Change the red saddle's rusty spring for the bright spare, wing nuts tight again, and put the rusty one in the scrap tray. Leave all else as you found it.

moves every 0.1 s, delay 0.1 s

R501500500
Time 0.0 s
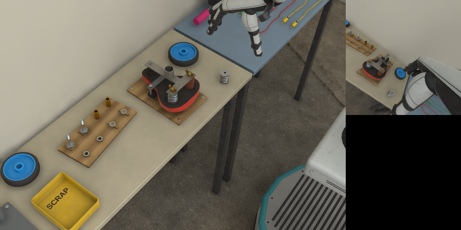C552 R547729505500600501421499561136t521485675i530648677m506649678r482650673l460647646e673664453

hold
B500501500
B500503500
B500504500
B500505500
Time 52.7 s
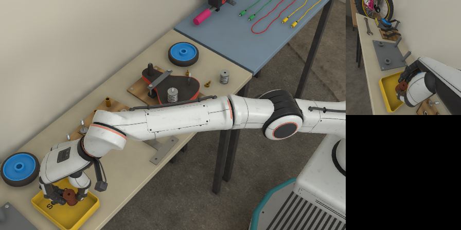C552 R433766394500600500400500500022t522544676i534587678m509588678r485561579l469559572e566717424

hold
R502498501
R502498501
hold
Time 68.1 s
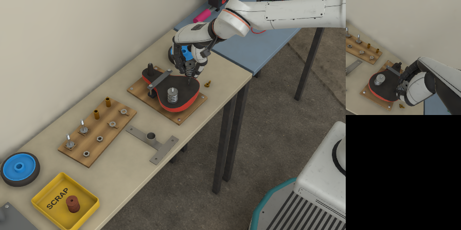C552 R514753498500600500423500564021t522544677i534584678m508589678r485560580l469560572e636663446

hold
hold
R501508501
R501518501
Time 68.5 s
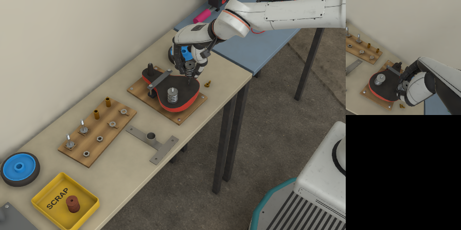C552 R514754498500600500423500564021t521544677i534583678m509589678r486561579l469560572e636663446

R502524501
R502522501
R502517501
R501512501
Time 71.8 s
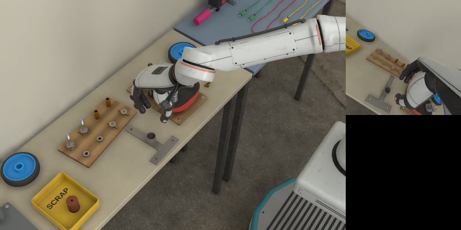C552 R487756455501600501421500561048t521532677i534601678m509601678r486557594l470555584e616668441

R499535497
R501524500
R502512501
hold
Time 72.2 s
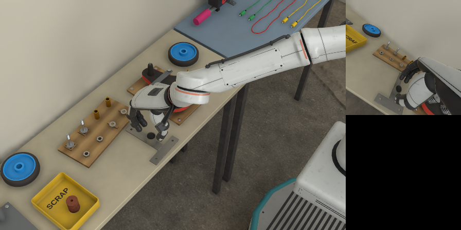C552 R484771451500600500420500560048t521532677i534601678m509601678r486557594l470555584e610670440

R502499501
hold
hold
hold
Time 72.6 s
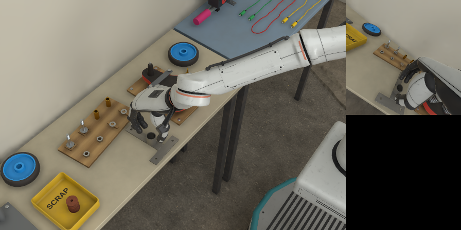C552 R485772451500600500420500560048t521532677i534601678m509601678r486557594l470555584e610670440

R501503500t500506500i500495500m500495500
R501507500
R502510500t500505500i500495500m500495500
R502509500t500505500i500495500m500495500
R502509501t500504500i500495500m500495500
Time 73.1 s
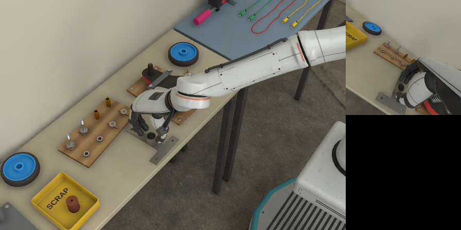C552 R485775451500600500420500560037t521537677i534596678m509596678r486557594l470555584e609670440

R501508501t500505500i500495500m500494500
Rt500505500i500495500m500494500
R502500500i500495500m500494500
Rt500499500i500495500m500494500
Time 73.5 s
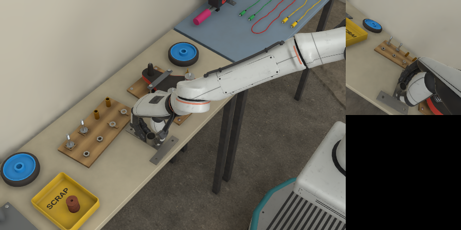C552 R485778451500600500420500560026t521542677i534590678m509589678r486557594l470555584e608671440

R501499500t500502499i500499500m500498499
R501498500t501514496i499495498m500495497r500500498l500501499
R501493500t502527492i498491497m500491495r500500496l501500496
R501486500t502528491i498488496m499488495r500500496l501501496
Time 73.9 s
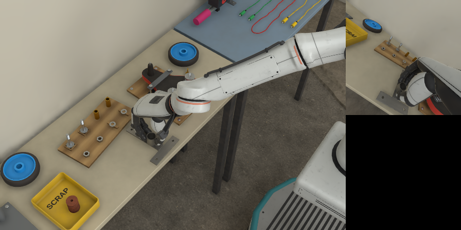C552 R485778451500600500420500560022t522543677i534587678m509587678r486557594l470555584e608671440

R501476500t502529490i497486495m499486494r500500496l501501496
R501468500t502529490i497485495r500500496l501501496
R500459501r500500496
R501454503t503529490r500501496l500501497
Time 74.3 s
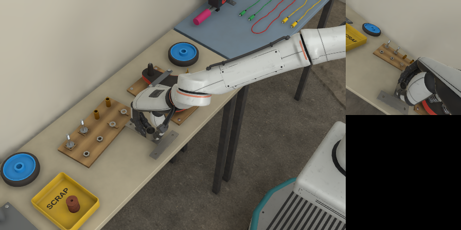C552 R485770451500600500420500560020t521546676i533587678m508587678r486557588l470557579e611669440

R504454511r500501496l500501497
R507457520
R510468531r499501496l500501497
R512479540
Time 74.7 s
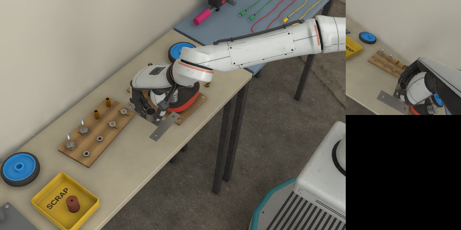C552 R486751456500600500420500560019t521546676i534587678m508587678r486558583l470558575e617667442

R514489545
R515496546500501500500r500502499l500501499
R515499547
R514499546
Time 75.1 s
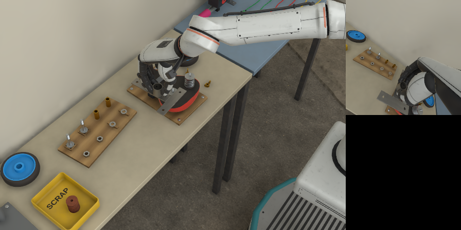C552 R491746474500600500420500561019t521546676i534587678m508587678r486559580l469559573e622666445

R514500544r499502499
R513501539
R510503528
R507504518
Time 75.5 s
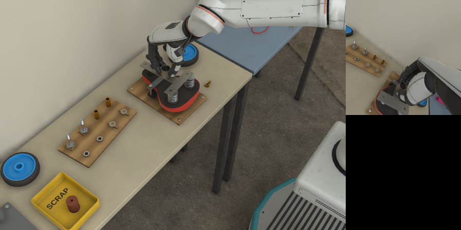C552 R497747493500600499421501561019t521546676i534587678m508587678r485561580l469560572e623665449

R504503508
R502500503
hold
hold
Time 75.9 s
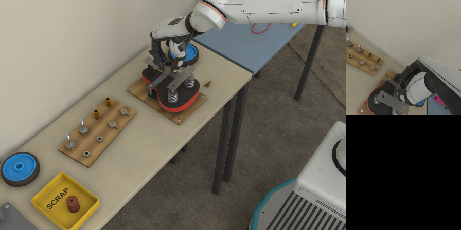C552 R498748498500600500421500561019t521546676i534587678m508587678r485561579l469560572e623665450

hold
R501500500500503500500
R501502500500506500500
R501503500
R502504500500502500500
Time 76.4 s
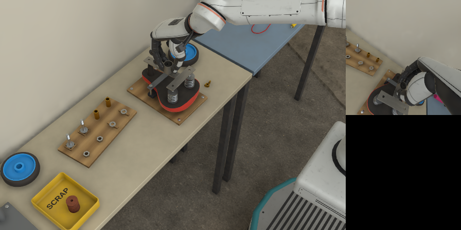C552 R498749498500600500423500564019t521546676i534587678m508587678r485561579l469560572e623666450

R502504500
R502505500
R501506500
R501507500
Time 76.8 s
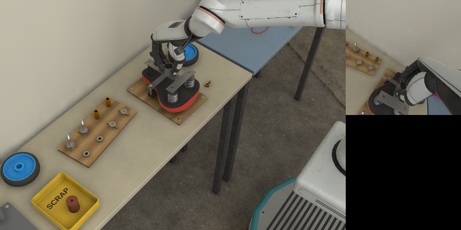C552 R498752498500600500425500566019t521546676i533587678m508587678r485561579l469560572e622666450

R501504500
hold
hold
R501499501
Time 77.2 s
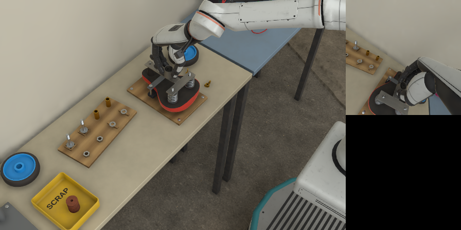C552 R498754498500600500425500566019t521546676i533586678m508587678r485561579l469560572e622666450

hold
Rt502529490
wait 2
R501500500t501515496i499493498m500493497
R501501500t501500500i500499500m500499500
Rt500499500i500501500m500501500
Rt500499500i500502500m500502500
Rt500499500i500503500m500502500
R502499500t500498500i500503500m500503500
R501493500t500492500i500508500m500509500r500498505l501498504
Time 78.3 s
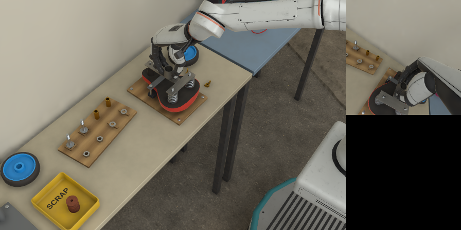C552 R498754498500600500425500566025t521543677i534589678m508589678r485561579l469560572e622666450

R501486500l500498504
R501483500t500496500m501505500r500498509l501497508
R501482500r500499507l500499505
R501484500r500500505l500500504
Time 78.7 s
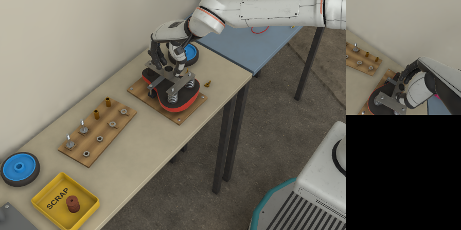C552 R498750498500600500425500566040t521535677i534597678m509597678r485559586l469557577e623666450

R501487500r500500503l501500502
R502492500r500500503l501500502
Rl501500502
R501498501r500499502l501500502
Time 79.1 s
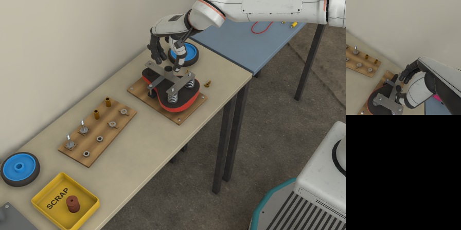C552 R498745498500600500425500566040t521536677i534597678m509597678r486558592l469556582e623665450

hold
Rl501499501
Rl500499501
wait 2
Rt500498500i500503501m500499499
Rt500488502i498515503m499488492
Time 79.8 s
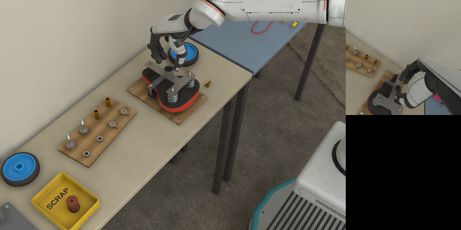C552 R498745498500600500425500566040t521536677i534597678m509597678r486557594l469555585e623665450

Rt499470503i495532503m498469468
Rt500458500i493540499m499468446
Rt501462496i493534495m501483446
Ri493519495m501496463
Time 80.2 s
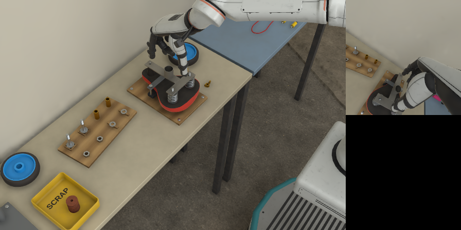C552 R498745498500600500425500566080t521498679i528636680m508563632r486557594l469555585e623665450

hold
Ri497502499m501499494
Ri499500500
R506499502t499510502i499495502
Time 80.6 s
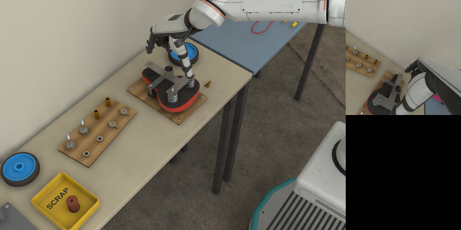C552 R498745498500600500425500566100t522484675i522649676m509562606r486557594l469555585e623665450

R515499505500501501500t500515502i500489502m500500499
R526499510501502501500t500515501
R536500514501502501500t500510499i500489500
R541501516500503501500t500509500i500489500
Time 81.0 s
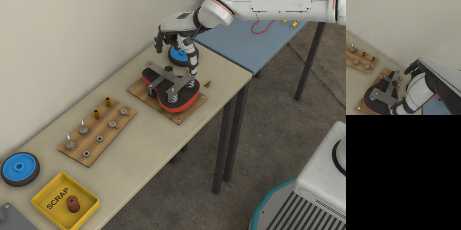C552 R506745502499600501426499567078t522500677i522637678m509562605r486557594l469555585e628664449

R544501517500503500500t500511500i500489500
R544506517501503500500t500513500i500488500
R542515516501504500500i500489500
R534525513501505500500t500509500i500489500
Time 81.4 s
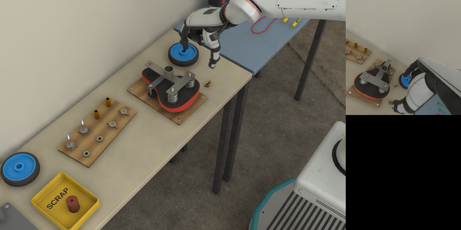C552 R524747509498600501429497570056t522514677i522622678m509562605r486557594l469555585e641662445

R524534509501504500500t500509500i500488500
R514535504501503500500t500509500i500488500
R506530502501502500500t500509500i500488500
R501522501t500508500i500495500
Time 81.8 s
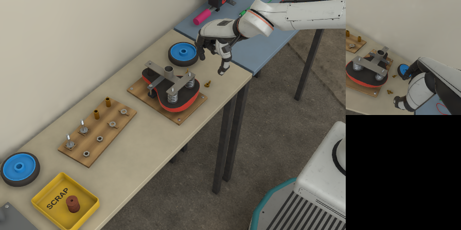C552 R533761512497600502433496574038t522525677i522607678m509562605r486557594l469555585e645662443

R501518500501501499500t500503500i500496500
R501516500t500503500
R501515500t500506499i500491499m500500499r500500499l501500499
R501515500t500502500i500499500m500500501r501500500l501500500
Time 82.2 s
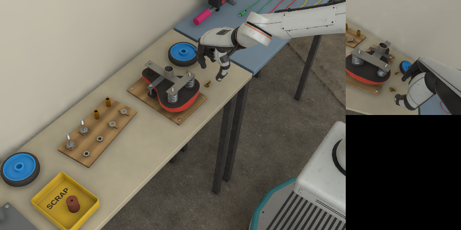C552 R533769513498600503433496574030t521531677i522601678m509562605r486557594l469555585e642662445

R501514499m500500501r500500501
R501510499
R501504500i499501500
Ri499501500
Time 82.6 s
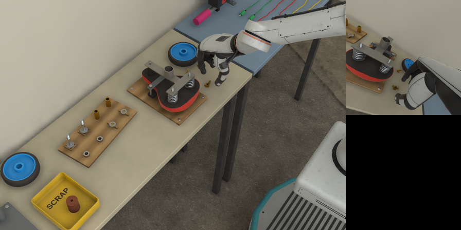C552 R533775512498600503433496574027t521532677i522600678m509562606r486557594l470555585e639662446

R501500500r500500499
hold
hold
hold
R500505501500502501500t500505500i500494500
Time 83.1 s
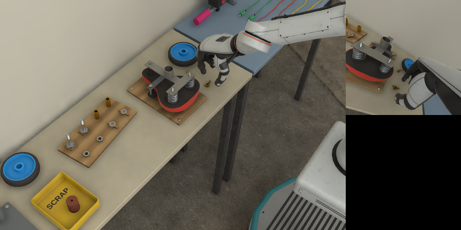C552 R533775512498600503433496574028t521532677i521601678m509562606r486557594l470555584e639662446

R500511501500503501500
R500514500500503500500t500505500i500494500
R500511500500503500500t500505500i500494500
R500506500500502500500i500494500
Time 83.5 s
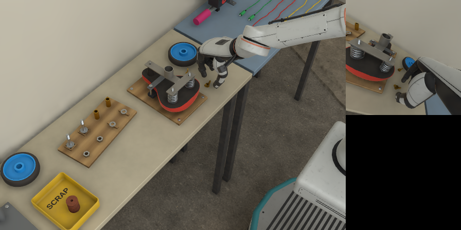C552 R532779513497600503436496577020t522537677i522596678m509562606r486557594l470555584e637663447

Rt500504500i500494500
Rt500505500i501493500
Rt500505500i501493500
Rt500505500i501493500
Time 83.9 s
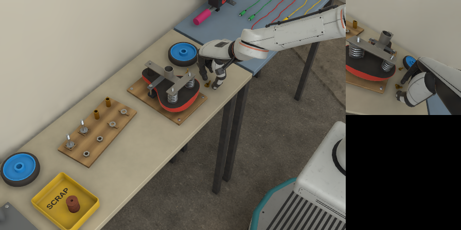C552 R532781513497600503437496578012t522542677i522588679m509562606r486557594l470555584e636663448

Rt499505500i500494500
Rt499505500i500494500
Rt500505500i501493500
Rt500506500i501493500
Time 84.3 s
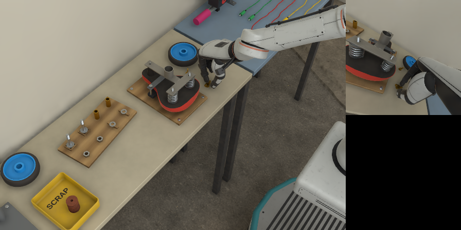C552 R532781513497600503437496578002t521548677i523580679m509562606r486557594l470555584e636663448

Rt500506499
Rt500506499
Rt501504499i501495499m500500499
Rt501508498i501490497m500500496r500500497l500501498
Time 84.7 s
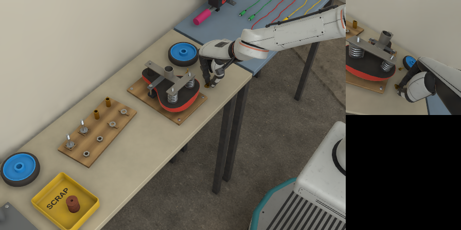C552 R532781513497600503437496578000t521552677i524574679m509562606r486557594l470555584e636663448

Rt501513496i502486495m500499495r500500496l501500496
R501499500t501511496i502488496m500500495r500500496l501501496
R501494500t501507498i501493498m500500495r500500496l501501496
R501487500t501506498i501494498m500500496r500500496l501501496
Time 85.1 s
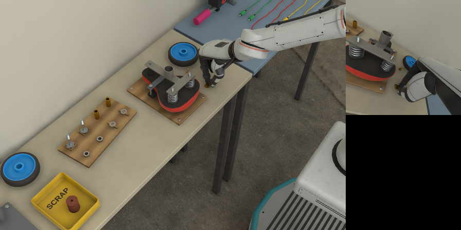C552 R532781513497600503437496578000t521553677i524573678m509561601r486557590l470556581e636663448

R501478500m500500496r500501496l500501497
R501472500500499500500m500500496r500501496l500501497
R500464500500497500500i501493498m500501496l500501497
R499458500500497500500r500501498
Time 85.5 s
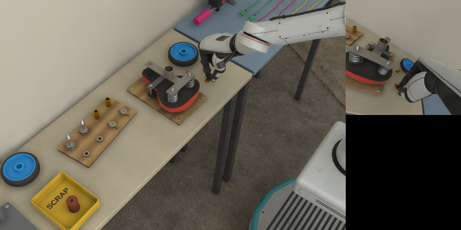C552 R532772513497600504437495578000t521553677i524573678m509562595r486558585l470558577e640662445

R497454498500497500500t501507498i502492497m500501498r499502498
R493455494499496499500t501509497i502491497m500501498r499502498l500501499
R483463488499495499500t501510497i501490497m500501497r499501497l500501498
R474473482500495500500t501511497i501489496r500502497
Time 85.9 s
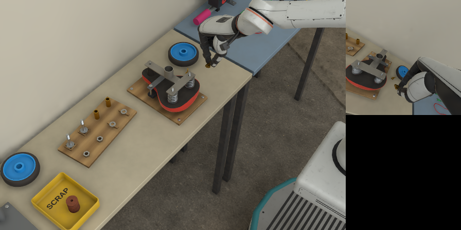C552 R531753512497600504433495574000t521553676i524573678m509563592r486559582l470558574e646662442

R470488479500496500500t501512496i502487495
R471500479500497500500t502512497i502491497m500500499
R480510485499498500500t502514496i502492497
R489512493t502515495i501492497
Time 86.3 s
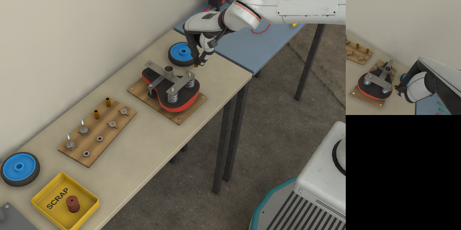C552 R519747503498600504429496570000t521551677i524570677m509564589r486561580l469559573e641662444

R496508498499499501500
R500503499t501511497i500496499
Rt501508498i500499500
Rm500500502r500500501l500500501
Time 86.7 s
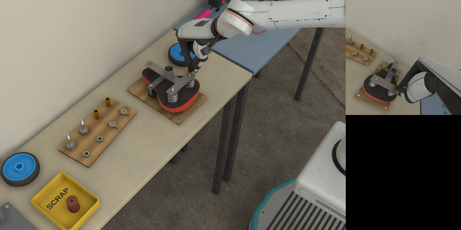C552 R516751501498600503428496569000t521551677i524570677m509564589r486561580l469559573e638662445

Rt502508498i501496499
Rm500499503r500499502l501499502
hold
hold
